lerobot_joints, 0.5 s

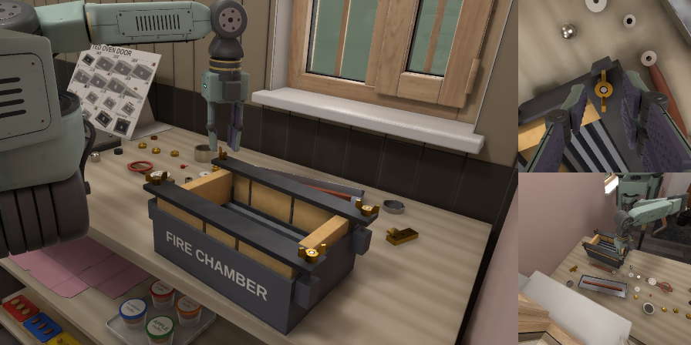R joints -68 110 79 105 68 95 -100, 679 99 174, 0 0 -100, 87 -50 0, 33. Torso joints 612. Base. Camera 55 -408 463, 76 50 -41, 57 -82 6
{"j1.pos": -68.4, "j2.pos": 109.5, "j3.pos": 79.2, "j4.pos": 105.2, "j5.pos": 68.5, "j6.pos": 94.9, "j7.pos": -99.8, "grip.pos": 27, "t1.pos": 612.4, "forward.pos": 0.0, "left.pos": 0.0, "turn_left.pos": 0.0}

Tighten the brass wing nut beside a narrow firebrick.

{"j1.pos": -68.6, "j2.pos": 108.2, "j3.pos": 80.6, "j4.pos": 106.3, "j5.pos": 69.7, "j6.pos": 93.4, "j7.pos": -100.0, "grip.pos": 0, "t1.pos": 612.4, "forward.pos": 0.0, "left.pos": 0.0, "turn_left.pos": 0.0}
